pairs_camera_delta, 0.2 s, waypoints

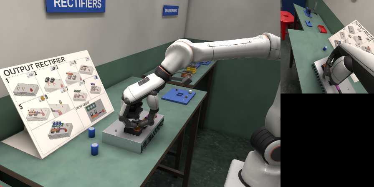R -9 120 820, -6 93 36, -98 2 -21, 0, tips 24 54 154, 26 80 156, 9 62 105, -14 57 93, -30 56 84. Base. Camera 476, 6 -93 -36

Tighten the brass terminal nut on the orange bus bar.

position x=+0 y=+0 z=+0 rotation rx=-0.5 ry=+7.9 rz=+3.0 thumb thumb_x=+1 thumb_y=+3 thumb_z=-2 index index_x=+1 index_y=-5 index_z=-2 middle middle_x=+0 middle_y=+0 middle_z=-3 ring ring_x=+0 ring_y=+1 ring_z=-3 little little_x=+0 little_y=+0 little_z=-3
